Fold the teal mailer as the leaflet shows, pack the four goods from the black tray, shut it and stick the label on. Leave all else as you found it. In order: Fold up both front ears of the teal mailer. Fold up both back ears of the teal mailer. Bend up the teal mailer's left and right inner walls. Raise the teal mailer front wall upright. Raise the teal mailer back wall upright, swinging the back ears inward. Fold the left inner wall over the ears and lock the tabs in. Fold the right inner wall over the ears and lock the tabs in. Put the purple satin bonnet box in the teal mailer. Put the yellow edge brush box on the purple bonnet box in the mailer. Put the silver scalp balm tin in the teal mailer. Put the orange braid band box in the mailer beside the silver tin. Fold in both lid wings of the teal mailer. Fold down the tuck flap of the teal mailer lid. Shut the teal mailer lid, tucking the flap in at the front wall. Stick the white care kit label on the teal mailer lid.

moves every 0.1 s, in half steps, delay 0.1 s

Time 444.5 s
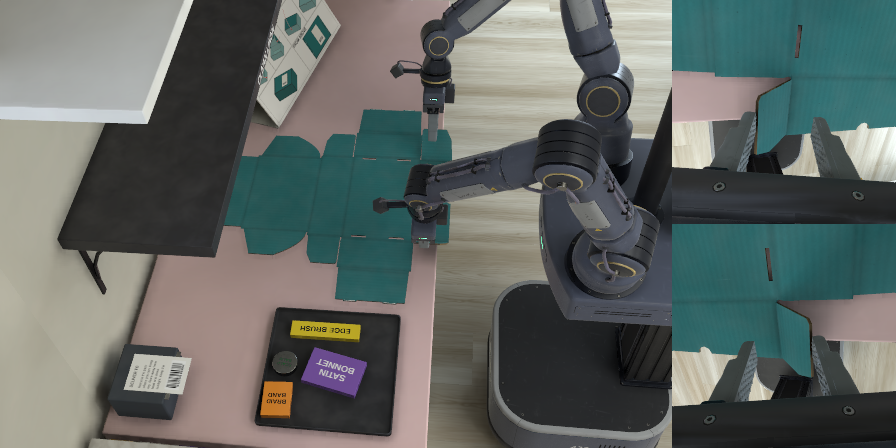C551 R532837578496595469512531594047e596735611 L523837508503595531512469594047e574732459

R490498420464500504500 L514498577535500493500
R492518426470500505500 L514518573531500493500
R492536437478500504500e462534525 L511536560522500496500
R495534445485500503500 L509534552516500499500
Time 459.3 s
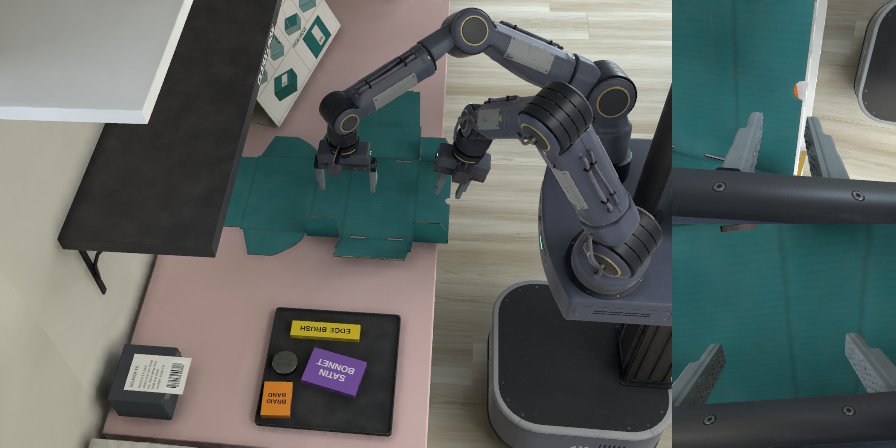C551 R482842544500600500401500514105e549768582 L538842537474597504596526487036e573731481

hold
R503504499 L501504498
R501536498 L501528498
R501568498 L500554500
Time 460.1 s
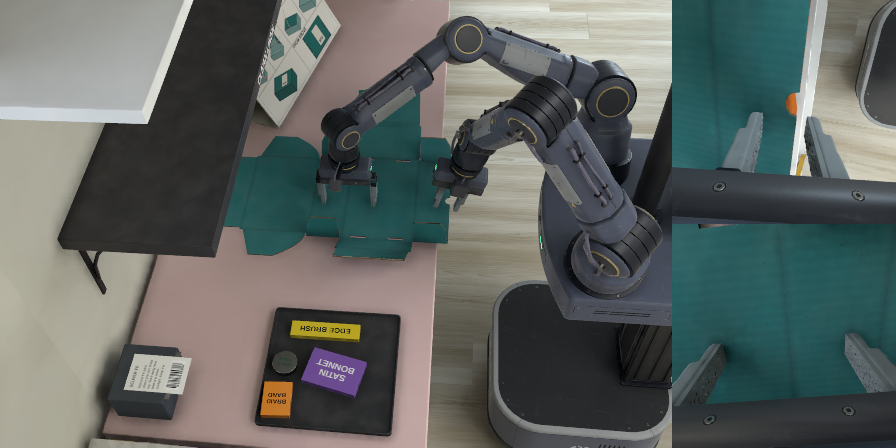C551 R482854544500600500401500514104e547773582 L537854536474597503596526487036e569735488

L483494502
L490488502
L495480502500500504500
L493472501502500510500
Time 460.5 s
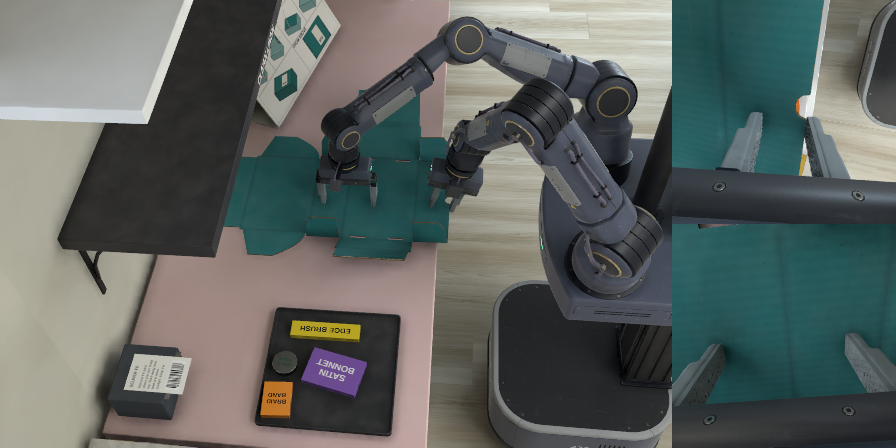C551 R482854544500600500401500514104e547773582 L534853537475597503596526487037e567736488

L492462503502500513500
L487454502502500517500
L480450503505500525500
L476450503507500535500
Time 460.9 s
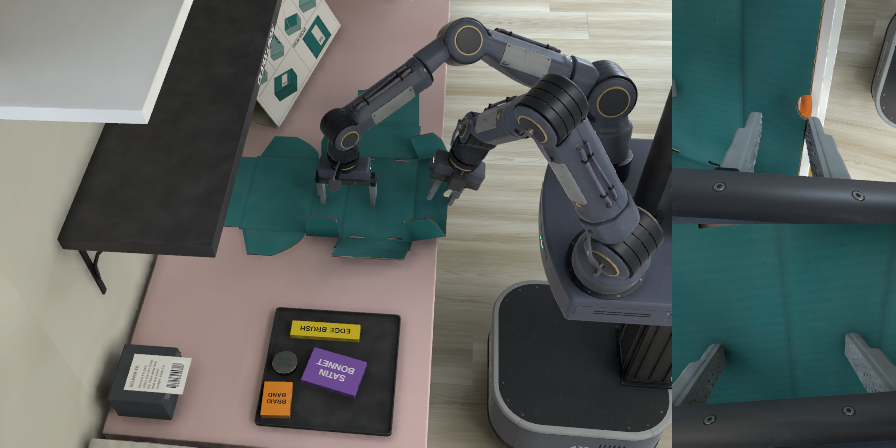C551 R482854544501600500401501514104e547773581 L533846537466594504593534488037e572733487

L470452505506500539500
L470464505505500534485
L472494506
L478524504501500503463
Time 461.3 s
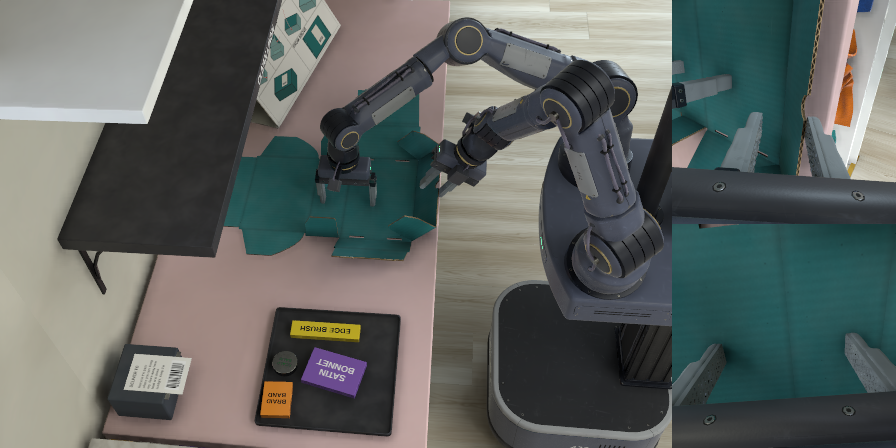C551 R482854544500600500401500514104e547774581 L528838537445583507583555489037e582729489

L488532501500500496500
L501522498500500496500
L505510498
hold
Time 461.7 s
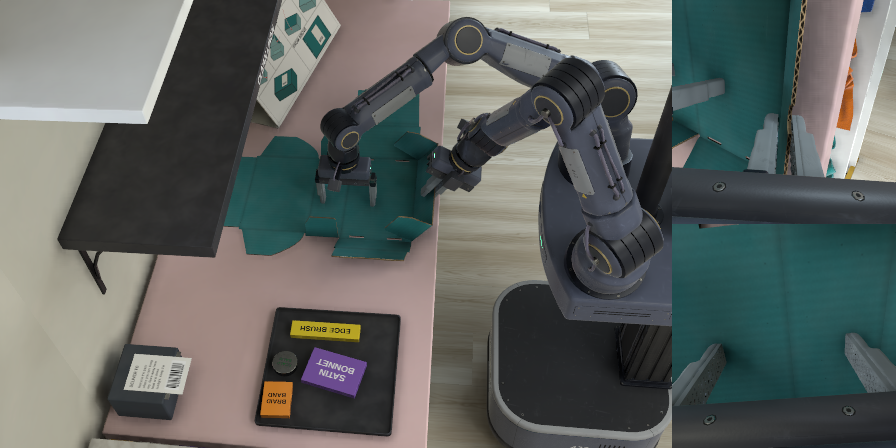C551 R482854544500600500401500514104e547773581 L526844538448585507584553489004e579731493

hold
hold
hold
R500490500 L496498500497500485500
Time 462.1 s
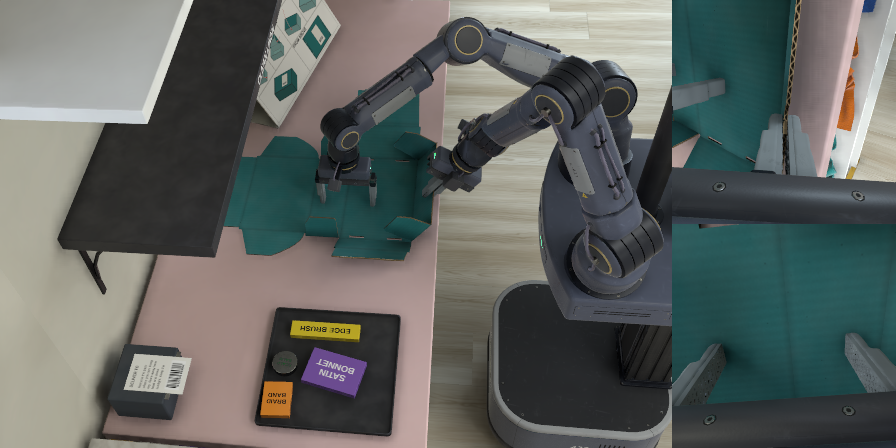C551 R482854544500600500401500514104e547773581 L526844538447584507584554489003e580731494

R493466505 L491496500494500468500
R478446529 L487496500493500458500
R469444558 L489496499493500458500
R471466586 L488498501494500461500
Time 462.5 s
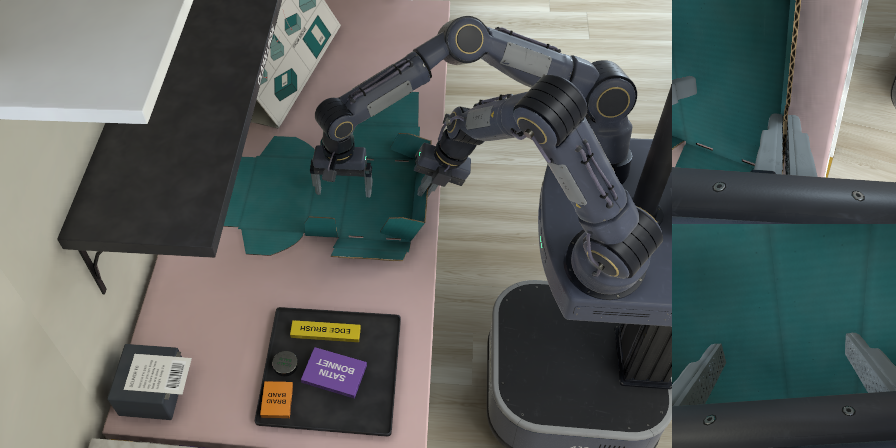C551 R479847547500600500401500514105e547772581 L524843538465594504593535488003e572733486

R478484603 L488500501494500459500
R495498608 L488502501494500459500
R510498607 L490502502494500463500
R516498590e519496559 L493504501498500474500
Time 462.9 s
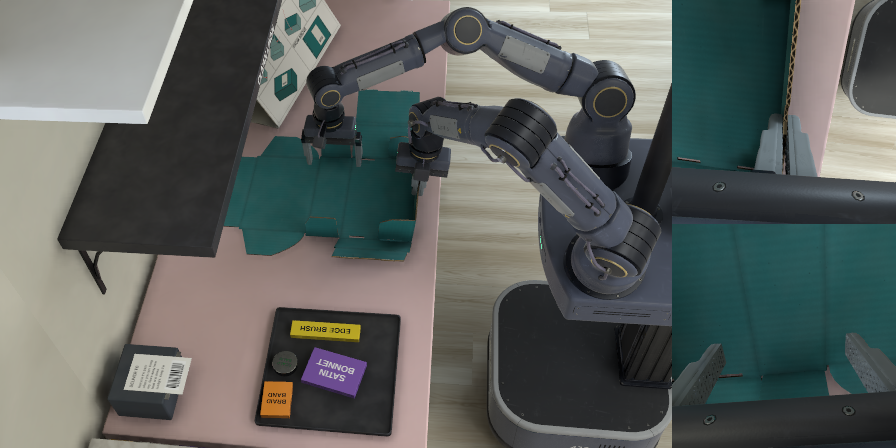C551 R475844568501600500401501514105e548773589 L521842538493600500599507487003e560740481

R516498565e516496542 L497504501499500488500
R522500532e516490529 L502504501500500496500
R530498507 L503504499
R531492493
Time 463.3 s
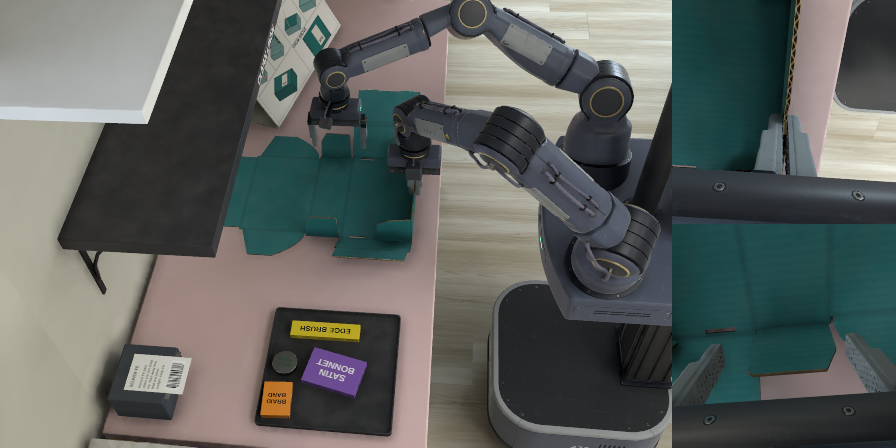C551 R479844580500600500401500513105e552771599 L520842538501600500599499487002e556744481

R529484492
R531478492
R536474492
R540474492
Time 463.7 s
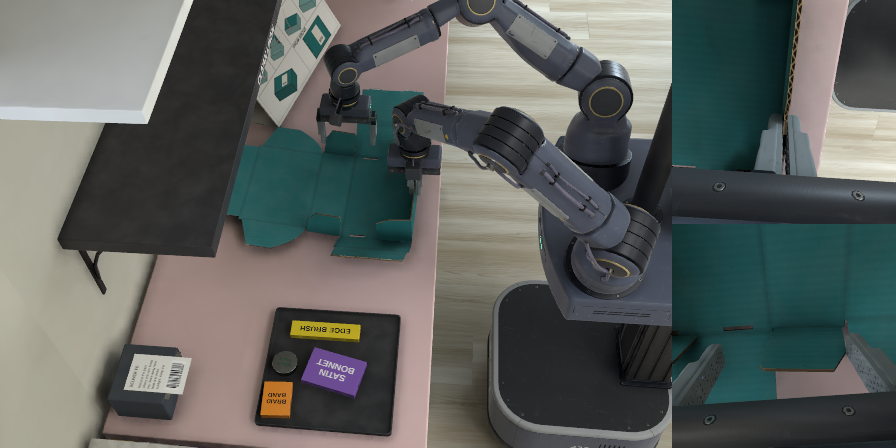C551 R484840579499600500401499514106e557765602 L520842538502600500599498486003e556744481

R544478489
R546484490
R546490490499500497482
R533490493
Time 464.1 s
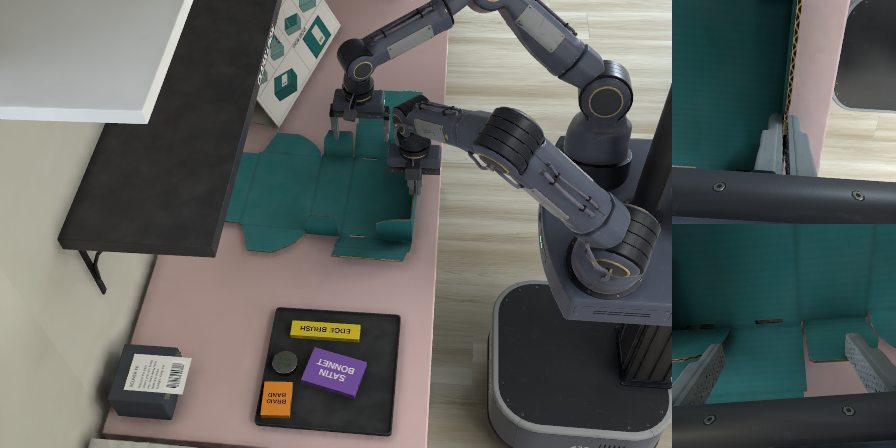C551 R492836578500600500401500514105e562758604 L520842539501600500599499486003e555744481

R524494492499500497474
R522498493
R523500494500500500500
R526504493
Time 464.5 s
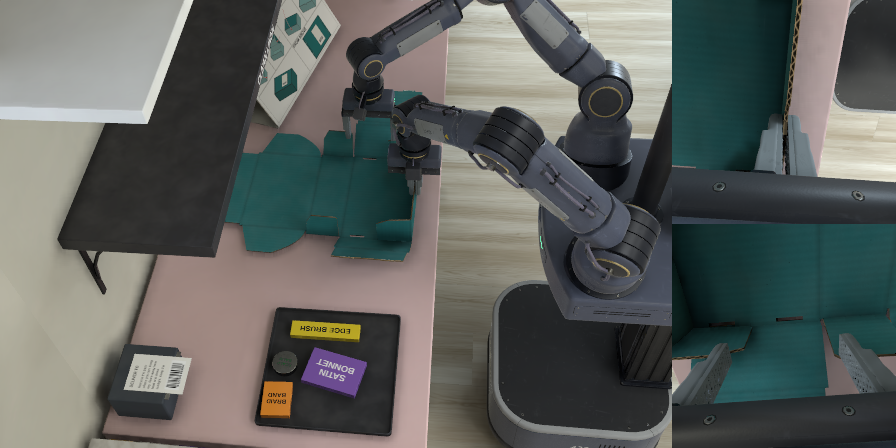C551 R497836577500600500401500514087e566755606 L520842539501600500599499486002e555744481

R531506493
R528508494
R528512494499500497485
R525516495
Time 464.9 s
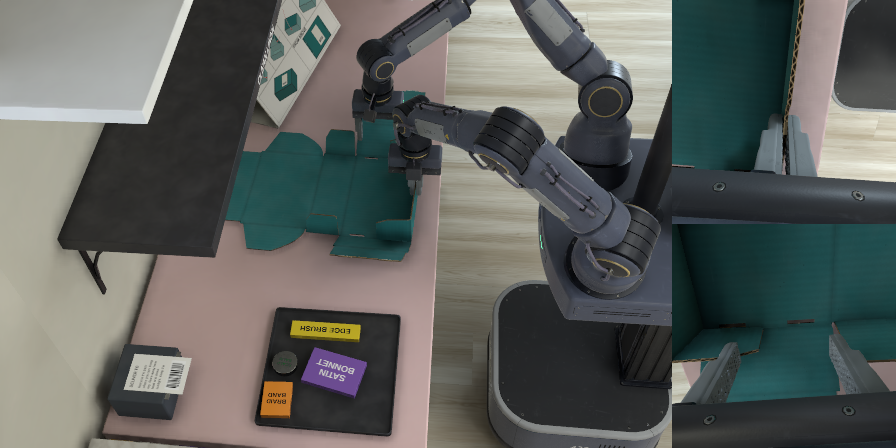C551 R502836576500600500401500513070e569752607 L520842539501600500599499485003e555744481

R517516498500500500500
R515516497
R513516498
hold
